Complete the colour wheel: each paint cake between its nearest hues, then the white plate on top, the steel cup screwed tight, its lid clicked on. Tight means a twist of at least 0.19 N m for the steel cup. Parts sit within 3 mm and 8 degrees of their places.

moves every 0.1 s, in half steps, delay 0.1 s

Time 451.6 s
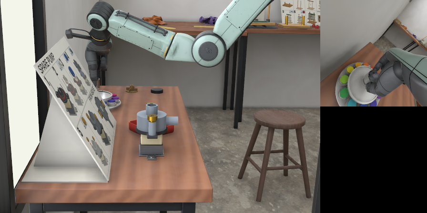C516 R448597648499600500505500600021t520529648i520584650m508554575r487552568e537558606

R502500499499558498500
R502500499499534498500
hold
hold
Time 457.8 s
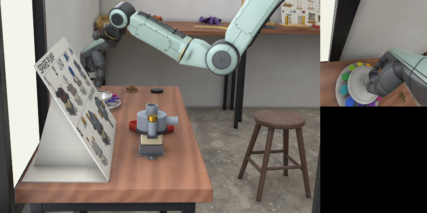C516 R448597648499600499439500579021t520529648i520584649m508554575r487552568e551567609

R502500499501576497500
R502502499501578497500
R502500499501580497500
R502500499499574498500
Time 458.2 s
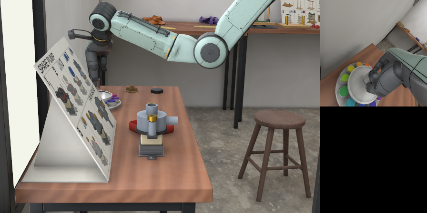C516 R448597648499600500493500600021t521529648i520584649m508554575r487552568e538559606

R502500499499564498500
R504500499499544498500
R504500499499520498500
R504500499499504498500
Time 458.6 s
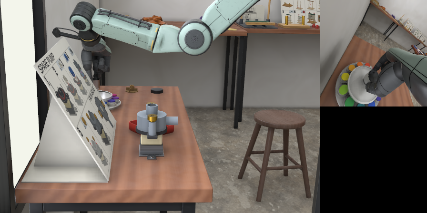C516 R448597648499600500527500596021t521529648i521584649m508554575r487552568e529552606

R502500499t499511498i501487498
R502498499500500500500
hold
R502500499
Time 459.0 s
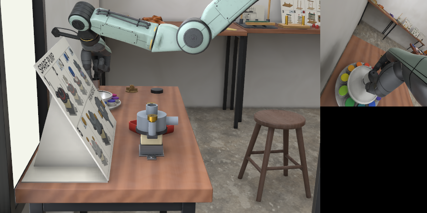C516 R448597648499600500528500596021t521528648i520583650m508554575r487552568e529552606

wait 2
R502500499499496498500t499506499i501493499
R501500497499492498500t500501500i500499500
R501500497500492500500t500499500i500501500
R502500499498490501500
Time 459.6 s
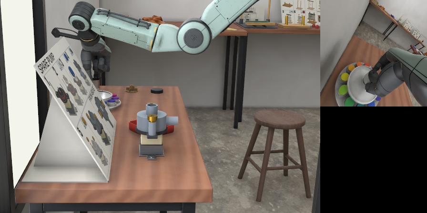C516 R448597648500600501525499597023t522527649i520585650m508554575r487552568e530552606

R502502499498476501500t500499500i500500499
R500502500500458500500t500498500i500501500
R500500500500440500500t500496500i500504500
R500498500500426500500
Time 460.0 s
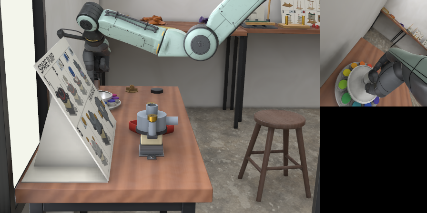C516 R449597648500600500495500600026t521525649i520588650m508554575r487552568e537559606

R500500500501422502500
R500500500501422502500t499498500m500499506r500498505
R500500500498424501500m500499507r500499506
R498500501498428501500t498499500m500500507r500499506
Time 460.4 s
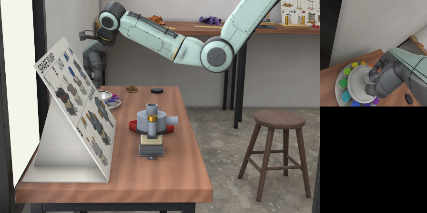C516 R449597648501600500440501580029t521522648i520590650m508553580r487550572e550567608

R498500501499430503500m500500507r500499506
R500500500499430503500m500500507r500498505
R500500500499430503500r500499504
R500500500498430501500m500500503r500499502
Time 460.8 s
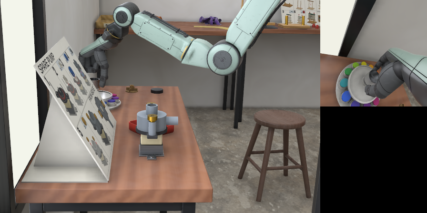C516 R448597647500600501408500538030t519522648i520590650m508553588r487549578e554568613

R498500501498430501500i499500500
R498500501498430501500r500500501
R500498500498432501500
R500498500498430501500
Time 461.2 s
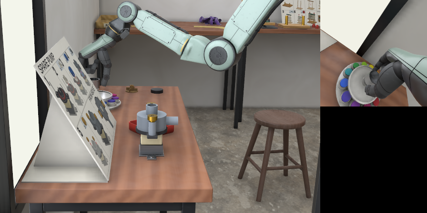C516 R448597647500600501401500486030t519522648i519590650m508552589r487548580e552565620

R500500500498426501500
R500500500497424499500
R500498500497424499500
R500498500497426499500
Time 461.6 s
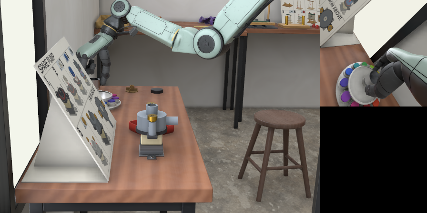C516 R448598647499600501424500435030t519522648i519590650m508552589r487549580e542556629

R500498500497430499500
R500496500499436498500
R500496500499450498500
hold
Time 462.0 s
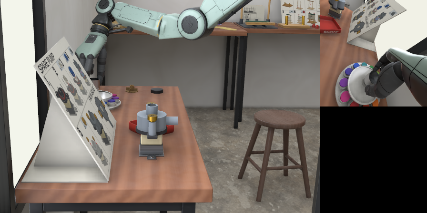C516 R448597647500600500462500408030t519522648i519590650m508552589r487549580e530543636

R502498499500494500500
R502500499500500500500
R500500500
hold
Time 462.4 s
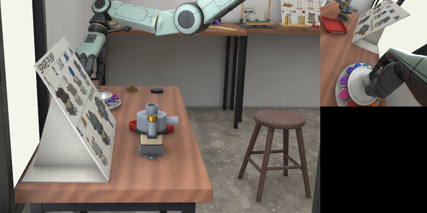C516 R448597647500600500464500407030t519522648i519590650m508552589r487549580e530542636

hold
R500500500500502500500t500501500i500499500
R500500500500504500500t500505500i500495500
R500500500500504500500t500508500i501492500
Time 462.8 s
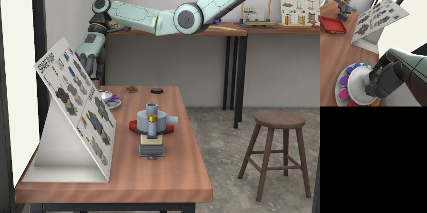C516 R448597647500600500463500407028t520523649i519589650m508552589r487549580e530542636

R500500500500506500500t500510500i501490500
R500500500500510500500t500505499i500496499m500500499r500500499
R499500498500516500500t501514497i501489497m500500496r500500496
R499500498500538500500t502523493i503479493
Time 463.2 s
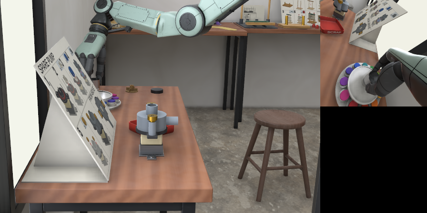C516 R448597647500600500456500410022t519527649i520583649m508553588r487549578e532545635

R499500498500560500500t503526493i504478493m500500496r500500496
R500498500501570502500t503528492i504475493m500500496r500500497
R500498500501576502500m500500496r500500497
R500500500500578500500m500500496r500500497
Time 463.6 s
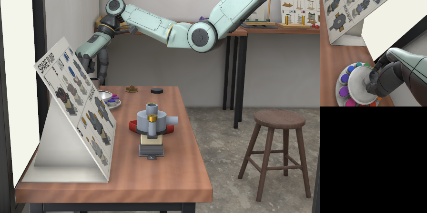C516 R448598647500600500417500444020t519528648i521582649m508553583r487549574e544558628

R500500500500576500500m500500496r500501497
R500500500500574500500
R502500499502572499500m500500497r500501497
R502500499502570499500
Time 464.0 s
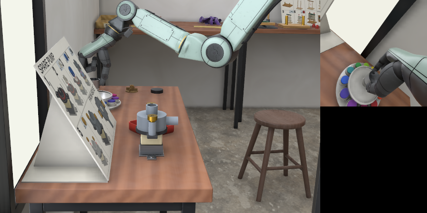C516 R448598647500600499400500497019t519529648i520583650m508553578r487550570e553566619

R503500501502570499500t504526493i504474492m500501498r500501497
R503500501502568499500
R503500501502568499500
R503500501501570497500
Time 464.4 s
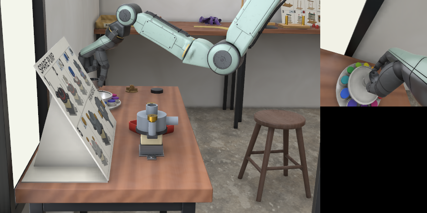C516 R448598648499600499412499547020t518529648i521583650m508554577r487551568e555569612

R504500501501570497500
R504500501503570497500
R504500501501566497500
R502500499501556497500t510526493m500500499r500501500
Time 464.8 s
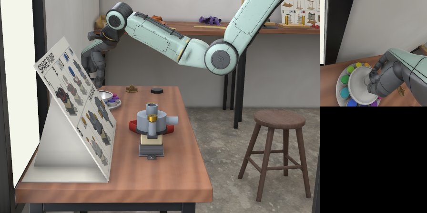C516 R448598648498600499446499584019t513530648i522583650m508554576r487551567e550567608

R502500499501548496500
R504498499501540496500t514526493i502475492
R504498499501534496500
R502498499499530498500
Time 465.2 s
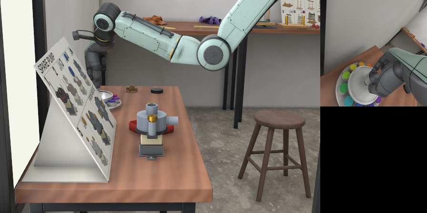C516 R448598648499600500473500596019t512530648i522582650m508554576r487552567e543563606

R502498499499526498500t516526493
R502498499499524498500
R500498500499522498500
Rt518527493
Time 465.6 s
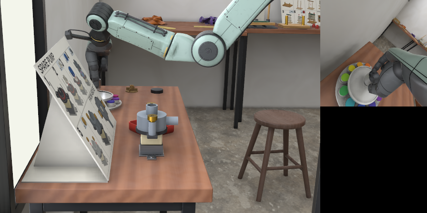C516 R449598648499600500489500599019t513529648i522582650m508554576r487552567e539560606

hold
R502498499500504500500
hold
Rt517528492
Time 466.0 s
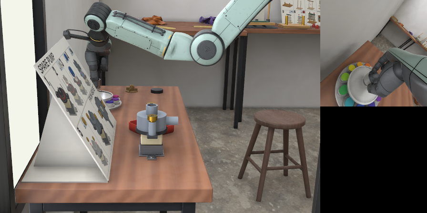C516 R449598648499600500490500600020t515529648i522582650m508554576r487552567e539560606

Rt513521495i501482495
R500498500t505507499i500494499
Rt499500500i500501500
R500498500t500499500
R500498500
R500498500t501500500i500501500
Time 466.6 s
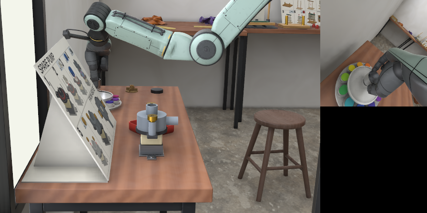C516 R449597648500600500491500600023t514526648i522584650m508554576r487552567e539560606

R500496500t501498500i500502500
R500494500t502493500i499507500m500499504r500499503
R503488501t505489500i499510500m500498508r500499506
R509476507500498500500t504490500i499511500m500498509r500499506
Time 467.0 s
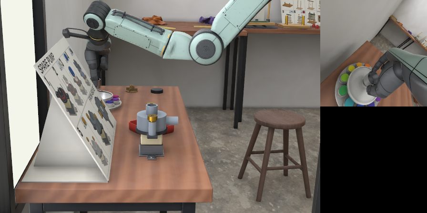C516 R449596648500600500492500600032t517520648i521591650m508552580r487551570e538560606

R519464517500492500500i499506500m500500507r500499507
R543474537499486498500t501498500m500501506r500499506
R566494559499480498500r500498505
R578512567500474500500
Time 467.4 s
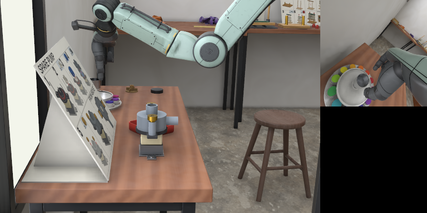C516 R458591655500600500482500598041t519514648i520597650m508552588r487549578e546564609

R579522569500470500500
R579528569500468500500m500500501
R579528569500468500500
R579528569500468500500
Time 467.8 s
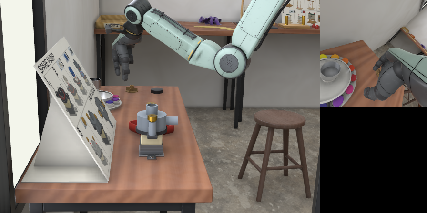C516 R475596671500600499459500591041t520514648i520597650m508552589r487548579e564573613

R579528569500468500500
R579530569502470499500
R578530567503472501500
R571530559501478502500
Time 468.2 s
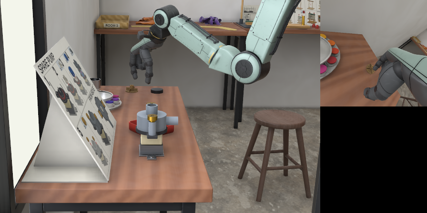C516 R492603686500600500438500579041t520514648i520597650m508552590r487548579e577576615

R560530553500482500500
R544530539500488500500
R529528526500494500500
R515518512
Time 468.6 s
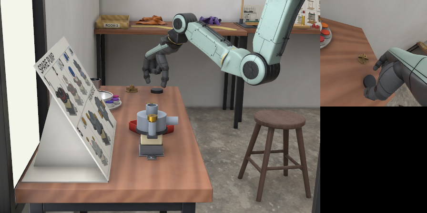C516 R502609695499600499431500572041t519514648i520597650m508552590r487548579e583577616

hold
R500500500502500499500
hold
R500502500t500502500i499498500
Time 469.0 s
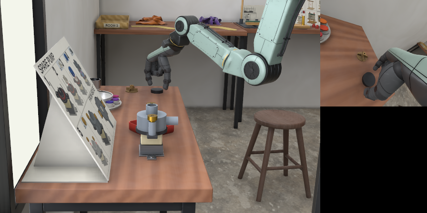C516 R503610695500600500431500572041t519514648i520597650m508552590r487548579e583577616

R499514503t500506500i499495500
R497524503t500509500i500492500
R497522503t500511500i500494500
R498514501t500503500i500495500
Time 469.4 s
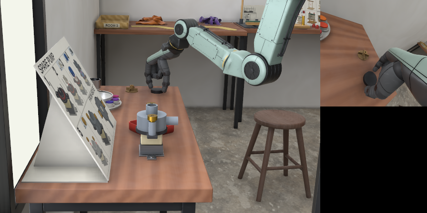C516 R503614696500600500431500572029t520523648i519590650m508552590r487548579e583577616

R500506500t500502500i500495500
Rt500499500i500498500
Rt500504499i501495499m500500498r500500499
Rt500507499i501492499m500499496r500500496
hold
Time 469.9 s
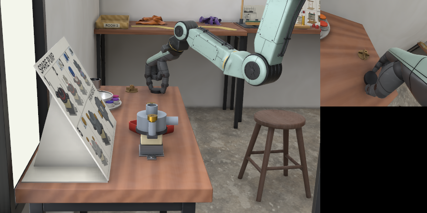C516 R503614696499600500431499572026t519524648i520588650m508552589r487548579e583577615

Rt501508499i501491499m500500496r500500496
R499500498t501508499m500500496r500500497
R492484490i501490498m500500496r500500497
R477466479m500500496r500501497
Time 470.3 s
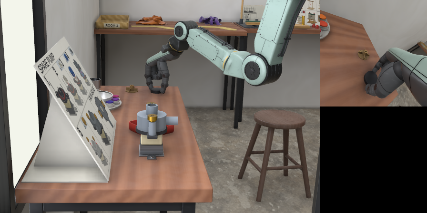C516 R502614695500600500431500572025t520525648i520587650m508552583r487548574e583577615

R456454461
R439454444t501509499i501492499m500500496r500501497
R429456434
R424458432m500501497r500501497
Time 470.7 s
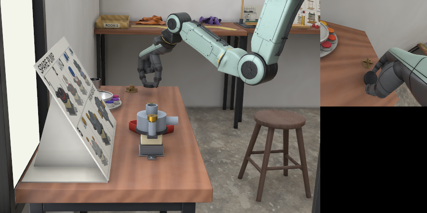C516 R492604686500600500431500572025t520525648i519586650m508552579r487549570e577576615

R424460432
R424460432
R423462430m500501499r500502499
R423462430
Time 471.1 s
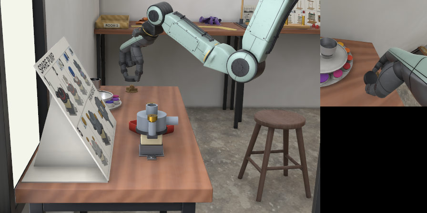C516 R475595671500600500431500572025t520525649i519587650m508553576r487550568e566573614

R423462430
R424464432
R428474437
R436488442
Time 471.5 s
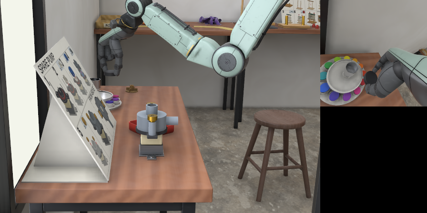C516 R458588656500600500431500572026t520525649i519587650m508554576r487552567e554568612

R454508457
R473522474
R488516490
hold
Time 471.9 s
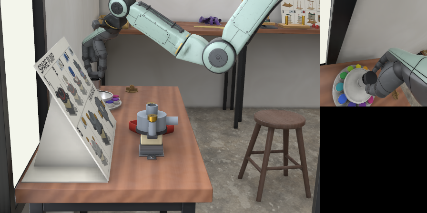C516 R449590647500600500431500572026t520525649i519587650m508554576r487552567e550566610

hold
hold
hold
R500504500
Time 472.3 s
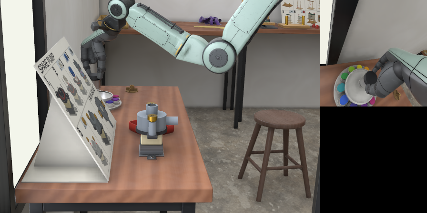C516 R449590648500600500431500572026t520525649i519587650m508554576r487552567e550567610

R500506500
R502508499
R500508500
R500508500
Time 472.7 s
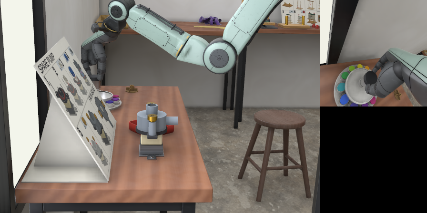C516 R449592648500600500431500572026t520525649i519587650m508554576r487552567e550567610

R500506500
R500506500
R500506500
R500504500
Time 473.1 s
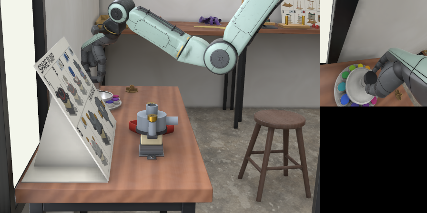C516 R449593648500600500431500572026t520525649i519587650m508554576r487552567e551567609

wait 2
Rt500516497i502484497m500500501r500499501
R500504500t501527493i504474493m500500502r500499502
R500506500t502531491i505469491m500500501r500499501
R502508499t503532491i505469491
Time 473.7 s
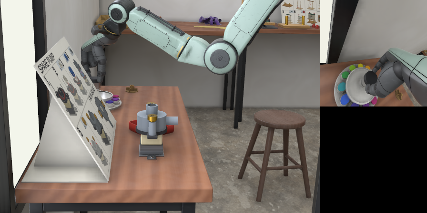C516 R449593648500600500431500572025t519526648i520586650m508554577r487551569e551567609

R500512500t503532491m500500499r500501499
R500516500i505468490
R500520500
R500524500
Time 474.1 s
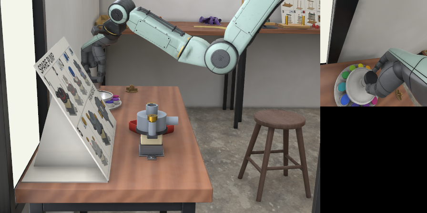C516 R449593648499600500431499572024t519526648i520586650m508554576r487552568e551567609

hold
R502522499
hold
hold
R500512500t502526493i504474493m500500499
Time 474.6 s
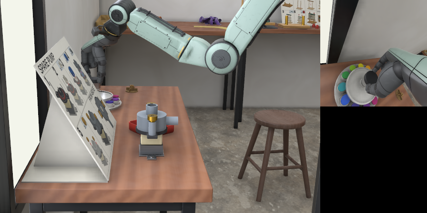C516 R449594648499600500431499572024t519526648i520585650m508554576r487552568e551567609

R500500500t502522495i503478495
R500496500t502518496i503481496
R502494499t501516497i502483497
Rt501515497i502485497
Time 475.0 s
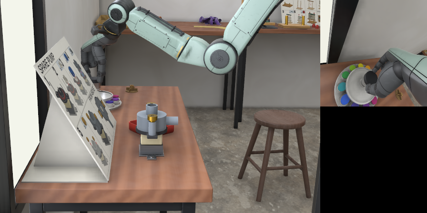C516 R449593648500600500431500572025t519526648i519586650m508554575r487552568e551567609

Rt501513498i502485497
Rt501512498i502486497
Rt501511498i502487497
Rt501509498i501490498
R500496500t500503500i500497500
Rt499500500i500501500
Rt500499500
R501496502i500501500
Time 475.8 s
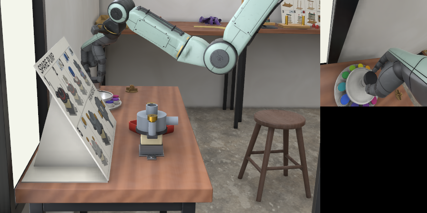C516 R449593648500600500431500572027t519524649i519588650m508554575r487552568e551567610

Rt500499500i500501500
R500498500t500497500i500503500
R500496500t500494500i500506500m500499504r500498503
R502490499t500492500i500508500m500499507r500499506
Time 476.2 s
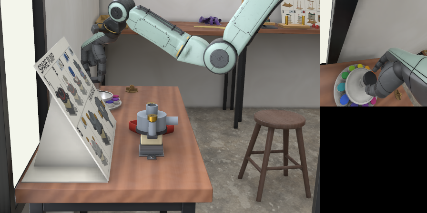C516 R449591648500600500431500572033t519520649i519593650m508553578r487551570e551567610

R511480496t500490500i500509500m500501508r500499506
R521470492t500490500i500509500m500500507r500499507
R536462489m499500507r500498505
R550456486t501497500r500498504
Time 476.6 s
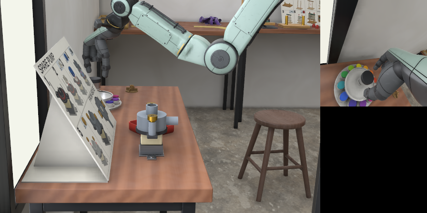C516 R453585646499600500431499572048t519510649i519602650m508553586r487549577e552568609

R552456485r500499502
R548460485m500500501r500500502
R538468488
R529478492
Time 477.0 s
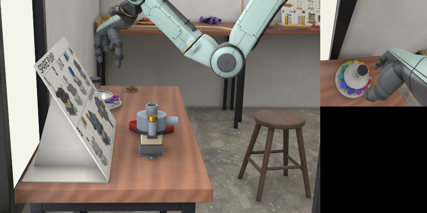C516 R464577643499600500431499572049t520509649i519603650m508553589r487548580e556570608

R515488494
hold
hold
hold
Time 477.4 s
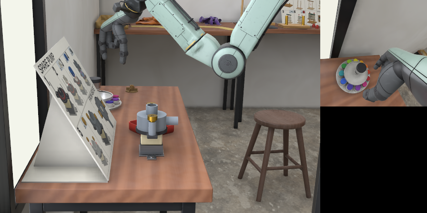C516 R466575642500600500431500572049t520509649i519603650m508553589r487549580e556570608

hold
hold
hold
hold
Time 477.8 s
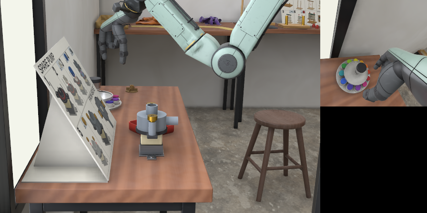C516 R466575642500600500431500572049t520509649i519603650m508553589r487549580e556570608

hold
hold
hold
hold
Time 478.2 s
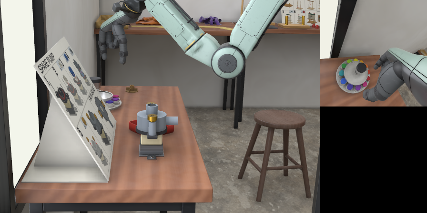C516 R466575642500600500431500572049t520509649i519603650m508553589r487549580e556570608

done
